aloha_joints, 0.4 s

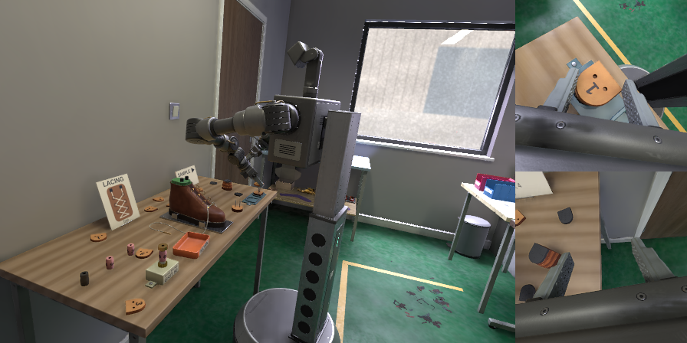R joints 94 54 -121 130 -30 -45 -57, 512 -256 156, 63 23 -74, 34 -94 0, 76. L joints 76 5 -109 100 -36 8 -125, 319 -113 83, -42 -55 -72, -80 60 0, 58. Torso joints 805. Base. Camera -401 1191 544, 47 -84 -26, -85 -51 9
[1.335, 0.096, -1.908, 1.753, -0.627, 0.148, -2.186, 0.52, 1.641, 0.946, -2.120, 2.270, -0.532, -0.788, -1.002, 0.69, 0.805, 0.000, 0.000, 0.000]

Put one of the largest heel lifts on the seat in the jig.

[1.316, 0.074, -1.925, 1.711, -0.611, 0.150, -2.206, 0.45, 1.643, 0.947, -2.120, 2.271, -0.533, -0.786, -1.002, 0.69, 0.804, 0.000, 0.000, 0.000]
